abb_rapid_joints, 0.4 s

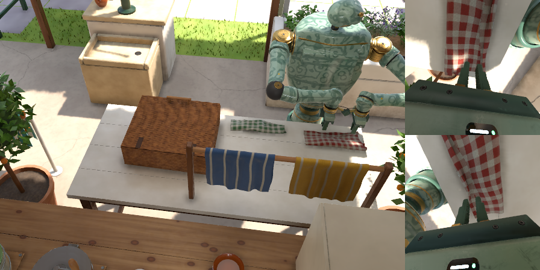R joints 83 9 -99 110 -137 101 161, 322 27 71, -1 1 -100, 100 0 -1, 16. L joints 70 49 -87 132 102 -109 28, 325 174 69, -1 0 -100, -100 0 1, 16. Torso joints 360. Base. Camera 1769 -405 1474, -67 -10 -73, -14 99 0
T_ROB_R: MoveAbsJ [82.5,8.6,-98.6,109.7,-137.0,101.4,161.4], vmax, fine, tool0;
T_ROB_R: g_MoveTo 15.6;
T_ROB_L: MoveAbsJ [70.3,48.6,-86.7,131.7,102.0,-108.6,27.8], vmax, fine, tool0;
T_ROB_L: g_MoveTo 15.5;
Set_torso [360.3];
Set_base [0.0,0.0,0.0];

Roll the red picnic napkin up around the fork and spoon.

T_ROB_R: MoveAbsJ [83.2,11.4,-98.4,112.2,-136.6,101.5,160.9], vmax, fine, tool0;
T_ROB_R: g_MoveTo 49.6;
T_ROB_L: MoveAbsJ [70.8,47.7,-86.5,130.5,102.7,-108.7,27.8], vmax, fine, tool0;
T_ROB_L: g_MoveTo 55.5;
Set_base [0.0,0.2,0.0];
